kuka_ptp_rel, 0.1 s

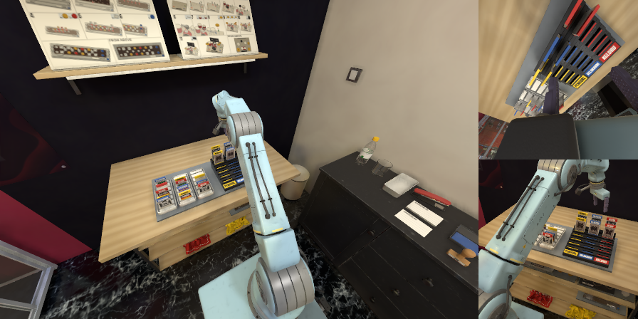R joints 11 49 0 54 -29 81 12, 730 -148 265, 13 -12 -98, -69 -72 0, 72. Torso joints 583. Base. Camera 15 146 739, 67 -35 -65, -46 -89 0

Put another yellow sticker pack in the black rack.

PTP_REL {A1 -2.64, A2 0.12, A3 -2.86, A4 -0.19, A5 0.20, A6 2.12, A7 9.56}
